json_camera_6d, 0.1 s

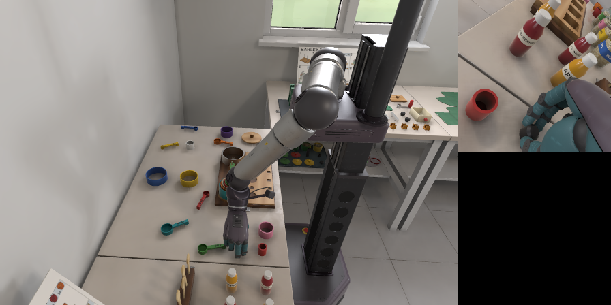R 37 314 970, -2 81 59, -4 59 -81, 12, tips 16 33 124, 24 58 125, 6 60 125, -10 40 63, -21 40 57. Base. Camera 845, 2 -81 -59
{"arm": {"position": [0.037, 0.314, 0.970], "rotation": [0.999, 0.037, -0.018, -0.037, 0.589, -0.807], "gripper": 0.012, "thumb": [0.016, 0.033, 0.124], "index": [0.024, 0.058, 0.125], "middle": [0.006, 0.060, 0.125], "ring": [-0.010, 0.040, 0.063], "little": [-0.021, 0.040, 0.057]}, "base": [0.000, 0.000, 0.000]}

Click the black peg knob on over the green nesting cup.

{"arm": {"position": [0.037, 0.314, 0.970], "rotation": [0.999, 0.037, -0.018, -0.037, 0.589, -0.807], "gripper": 0.000, "thumb": [0.016, 0.047, 0.119], "index": [0.022, 0.049, 0.123], "middle": [0.006, 0.052, 0.122], "ring": [-0.010, 0.040, 0.061], "little": [-0.021, 0.040, 0.056]}, "base": [0.000, 0.000, 0.000]}
